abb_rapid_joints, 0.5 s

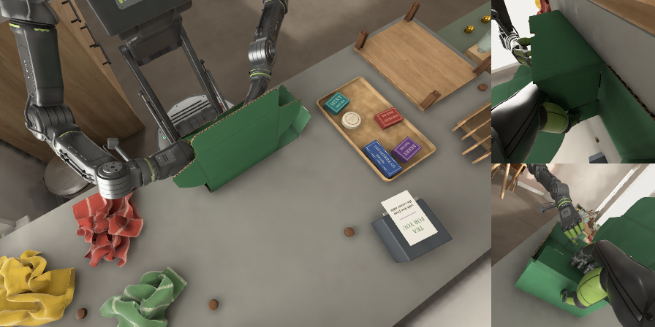R joints 29 32 -27 88 97 -78 -70, 442 -113 77, -2 40 -92, -2 92 40, 47, tips 15 17 124, 21 78 125, 4 80 125, -12 76 122, -27 78 109. L joints 5 40 -40 116 10 -23 -50, 465 113 54, 91 5 -42, -5 100 0, 0, tips 16 -41 124, 16 -53 125, 7 -45 62, -10 -43 56, -22 -42 51. Torso joints 409. Base. Camera 795 -122 741, -36 16 -92, 53 84 -6
T_ROB_R: MoveAbsJ [28.6,32.0,-26.8,87.5,96.8,-78.5,-69.9], vmax, fine, tool0;
T_ROB_R: g_MoveTo 46.9;
T_ROB_R: Set_thumb [14.7,17.5,124.5];
T_ROB_R: Set_index [21.1,78.3,125.3];
T_ROB_R: Set_middle [3.9,80.4,125.2];
T_ROB_R: Set_ring [-12.3,76.1,121.8];
T_ROB_R: Set_little [-27.5,78.0,109.2];
T_ROB_L: MoveAbsJ [5.3,40.0,-39.8,115.9,10.5,-23.3,-50.1], vmax, fine, tool0;
T_ROB_L: g_MoveTo 0.0;
T_ROB_L: Set_thumb [15.5,-40.7,124.2];
T_ROB_L: Set_index [16.5,-52.8,125.3];
T_ROB_L: Set_middle [6.5,-45.3,62.4];
T_ROB_L: Set_ring [-10.3,-42.9,56.1];
T_ROB_L: Set_little [-22.1,-42.1,50.6];
Set_torso [408.8];
Set_base [0.0,0.0,0.0];

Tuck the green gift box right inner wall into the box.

T_ROB_R: MoveAbsJ [32.7,32.7,-33.0,91.1,86.5,-79.1,-61.6], vmax, fine, tool0;
T_ROB_R: g_MoveTo 34.9;
T_ROB_R: Set_thumb [15.8,22.4,124.3];
T_ROB_R: Set_index [21.1,71.9,124.5];
T_ROB_R: Set_middle [4.0,74.5,125.1];
T_ROB_R: Set_ring [-12.2,71.4,121.8];
T_ROB_R: Set_little [-27.6,73.3,109.2];
T_ROB_L: MoveAbsJ [4.2,39.2,-39.4,114.8,8.8,-21.6,-50.6], vmax, fine, tool0;
T_ROB_L: Set_thumb [22.1,-61.7,115.1];
T_ROB_L: Set_index [20.4,-32.5,115.4];
T_ROB_L: Set_middle [6.5,-44.4,63.0];
T_ROB_L: Set_ring [-10.4,-43.2,56.0];
T_ROB_L: Set_little [-21.5,-41.7,51.0];
